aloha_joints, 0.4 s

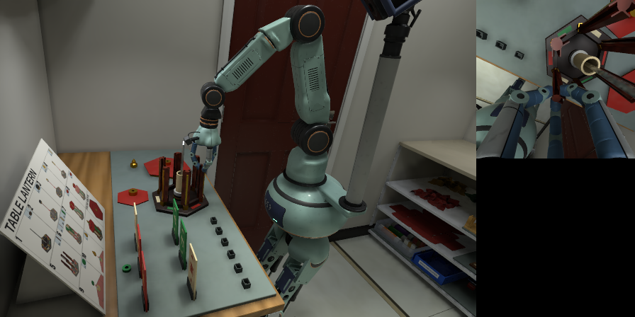R joints 10 8 127 2 39 78, 363 -63 166, 3 0 -100, -1 -100 0, 8, tips 0 -11 146, 11 7 146, -10 6 146. Torso joints 310. Base. Camera 664 823 626, -40 -82 -40, -92 38 13
[0.178, 0.132, 2.216, 0.043, 0.673, 1.368, 0.06, 0.000, -0.011, 0.146, 0.011, 0.007, 0.146, -0.010, 0.006, 0.146, 0.310, 0.000, 0.000, 0.000]

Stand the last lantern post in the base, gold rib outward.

[0.178, 0.131, 2.216, 0.042, 0.673, 1.368, 0.00, 0.001, -0.005, 0.144, 0.005, 0.002, 0.143, -0.004, 0.003, 0.142, 0.310, 0.000, 0.000, 0.000]
